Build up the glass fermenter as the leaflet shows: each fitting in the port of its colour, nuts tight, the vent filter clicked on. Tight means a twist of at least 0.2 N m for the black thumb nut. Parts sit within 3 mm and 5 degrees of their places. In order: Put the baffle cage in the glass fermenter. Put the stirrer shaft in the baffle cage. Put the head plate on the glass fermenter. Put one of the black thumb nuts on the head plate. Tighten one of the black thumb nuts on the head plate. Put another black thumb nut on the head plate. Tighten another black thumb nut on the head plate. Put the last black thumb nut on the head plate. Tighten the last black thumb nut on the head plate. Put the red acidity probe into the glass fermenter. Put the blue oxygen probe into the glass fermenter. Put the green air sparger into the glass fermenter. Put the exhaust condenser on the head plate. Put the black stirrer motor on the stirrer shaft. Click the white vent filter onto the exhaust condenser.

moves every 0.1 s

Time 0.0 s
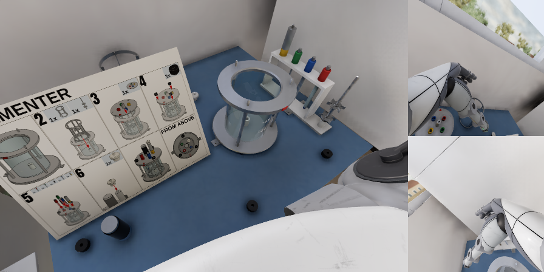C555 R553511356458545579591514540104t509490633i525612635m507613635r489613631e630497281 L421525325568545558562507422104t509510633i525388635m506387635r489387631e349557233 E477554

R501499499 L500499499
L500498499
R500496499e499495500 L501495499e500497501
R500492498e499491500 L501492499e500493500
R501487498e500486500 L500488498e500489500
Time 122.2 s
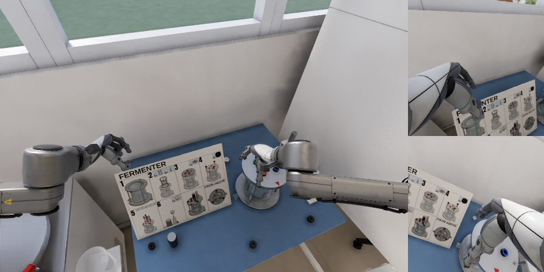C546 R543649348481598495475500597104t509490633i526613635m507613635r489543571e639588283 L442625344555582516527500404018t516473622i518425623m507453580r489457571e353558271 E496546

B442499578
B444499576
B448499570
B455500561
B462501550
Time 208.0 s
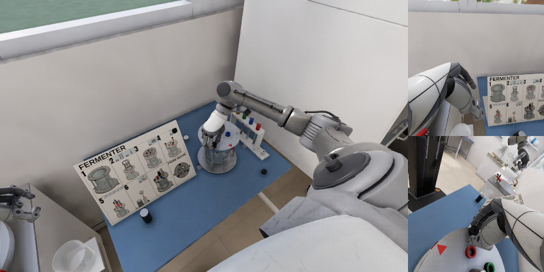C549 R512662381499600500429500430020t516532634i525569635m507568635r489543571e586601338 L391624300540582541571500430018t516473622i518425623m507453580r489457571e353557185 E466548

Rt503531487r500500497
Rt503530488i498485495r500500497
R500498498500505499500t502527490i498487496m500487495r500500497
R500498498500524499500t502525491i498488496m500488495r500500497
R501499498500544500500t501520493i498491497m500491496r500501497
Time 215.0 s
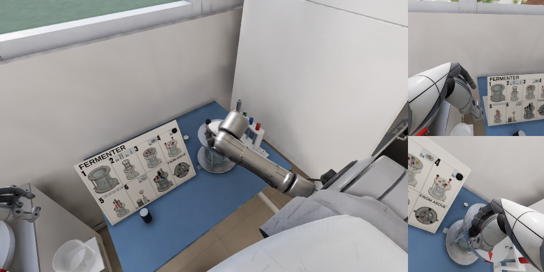C548 R511663382502600500449501586033t515526634i526576635m507575635r489544571e588630303 L391624300540582541571500430018t516473622i518425623m507453580r489457571e352557186 E466548

R501498500499443502500
R502498500499444502500e532441547
R502497500499444502500t500501500
R501497500499444502500t501504500i500497500m500496500e495458546
R501497501499444502500t501505500i500496500m500495500
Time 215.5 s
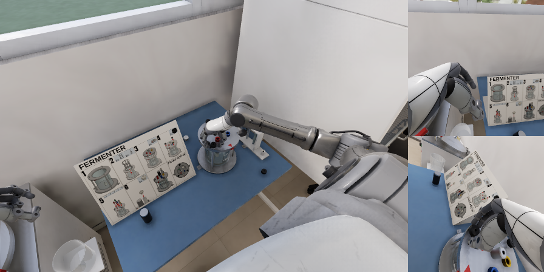C548 R512663382502600501400502504031t515527634i526575635m507575635r489544571e601604326 L391624300540582541572500430018t516473622i518425623m507453580r489457571e352557186 E466548

R499497500499443502500t501505500i500496500m500495500
R499497500499443501500t501504500i500496500m500495500
R499497499498456500500i500496500m500500499
R500497499498475500500t501510497i499496499m500495498r500500499
R501498499499504500500t502522492i498491497m499490496r500500497
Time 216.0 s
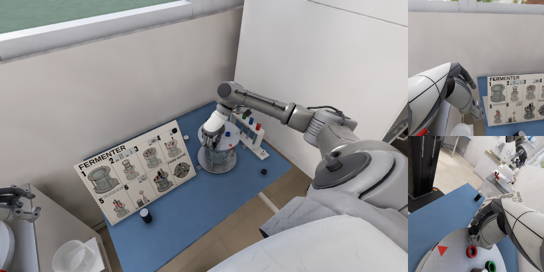C549 R512663381499600500428500431021t516532634i526570635m507570635r489544571e588598340 L391624300540582541572500430018t516473622i518425623m507453580r489457571e353557185 E466548

R501499498500533499500t503529489i498488496m499487495
R502498498500551499500t502521492i498490497m500491496r500500497
R501498498500556500500t502522492i498489497m500490496r500500497e536512465
R500498498501556501500t501522492r500500497
R499498497501557501500t501520492m500490496r500500497e517530458
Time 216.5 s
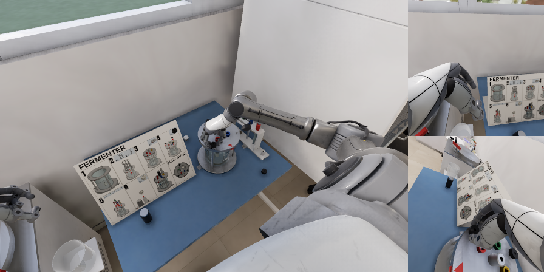C548 R512663382501600499400501502018t516535634i525570635m506568634r489544566e602602327 L391624300540582541571500430018t516473622i518425623m507453580r489457571e352557185 E466548

R499498498501557501500t501519493i499490497m500491497r500501497
R499498498502557501500t501518494i499491497m500492497r500501497e482557453
R499498498502557500500t501517494i499492497r500501497
R499498499501557499500t500517494m499493497r500501498
R499498499501557499500t500516495i498493498r500501498
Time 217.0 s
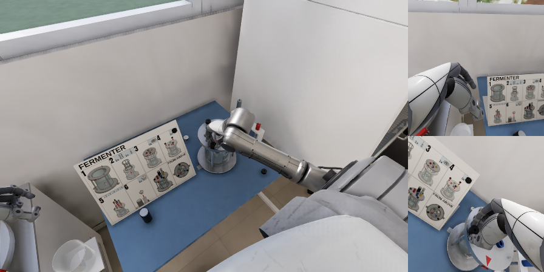C548 R512662381500600499440501580018t516534634i526569635m507568634r489545562e592627305 L391624300540582541571500430018t516473622i518425623m507453580r489457571e352557186 E466548

R499498499501558499500t500517494r500501499
R499498500501558499500t501520493i498492497m500493497r500501499
R499498500501557498500t501520493
R499498500501544498500t500510497i500496499m500497499
R500498500500524498500t500500501i500500501m499500500r500499500
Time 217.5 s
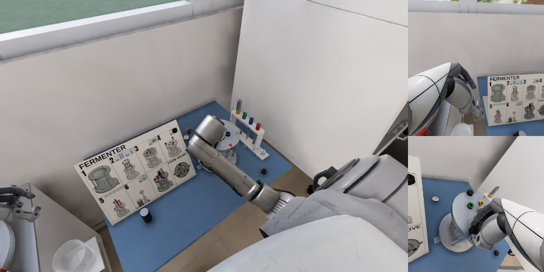C548 R512663381499600500539500592019t516534634i525569634m506568634r489546560e560642298 L391624300540582541572500430018t516473622i518425623m507453580r489457571e353557186 E466548

R501498500500496499500t500499500i500501500m500501500e505497505
R501498500500467499500i500501500e541491505
R503499499500450500500t500500499i500502500m500501500
R503499499500443500500t500500499i500502500m500501500
R502499500500443501500t499497500i500505500m500504500e567466518
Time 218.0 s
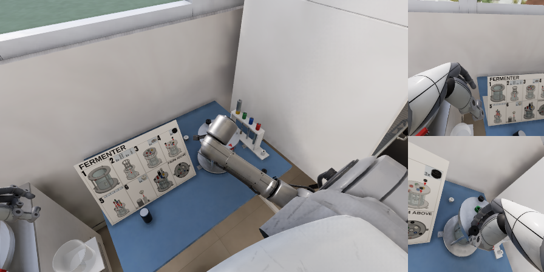C548 R511662381501600500497500600023t515531634i525571635m506570634r489545560e578637300 L391624300540582541571500430018t516473622i518425623m507453580r489457571e353557186 E466548

R501499500500443501500t499496500i500503500
R501499500499443502500i500501500
R501498500499443502500t500497500i500500501m500502500r500499505
R502497500499443502500i500501500r500498506e530438547
R502498500499444502500t500499500i500501500m501502501r500499510
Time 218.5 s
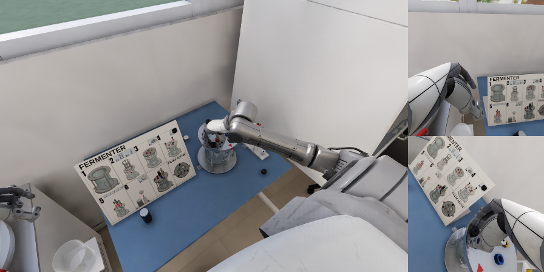C548 R511663381502600501409502542031t515527634i525574635m506574634r489544564e603610318 L391624300540582541571500430018t516473622i518425623m507453580r489457571e352557186 E466548

R502498501499444502500t501504501i500497500m501498501r500499507e493457546
R501497501499444502500t501504501m501497501r500500505
R499497500498443501500i500496500m500495500
R499496500498443501500t501504500i500495500m500495500
R499497499498455501500t500506498i500497499m500497499
